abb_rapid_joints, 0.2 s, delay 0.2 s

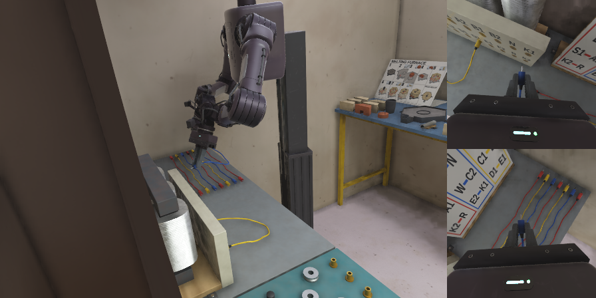R joints 8 32 -56 119 -36 -101 130, 345 -108 1002, 41 -29 -86, -58 -82 0, 13. L joints 30 51 -94 126 45 -93 80, 339 187 1003, 41 30 -86, 60 -80 0, 13. Torso joints 942. Base. Camera 313 1245 1485, -7 -92 -38, -98 13 -12
T_ROB_R: MoveAbsJ [8.4,31.8,-56.3,119.3,-36.4,-100.5,129.6], vmax, fine, tool0;
T_ROB_R: g_MoveTo 13.5;
T_ROB_L: MoveAbsJ [29.6,51.2,-94.0,125.8,44.9,-92.7,79.9], vmax, fine, tool0;
T_ROB_L: g_MoveTo 13.4;
Set_torso [941.8];
Set_base [0.0,0.0,0.0];

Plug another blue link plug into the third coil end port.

T_ROB_R: MoveAbsJ [8.6,31.3,-57.6,119.7,-36.5,-101.4,129.7], vmax, fine, tool0;
T_ROB_R: g_MoveTo 0.0;
T_ROB_L: MoveAbsJ [28.7,52.6,-93.6,126.8,44.8,-91.0,78.1], vmax, fine, tool0;
T_ROB_L: g_MoveTo 0.0;
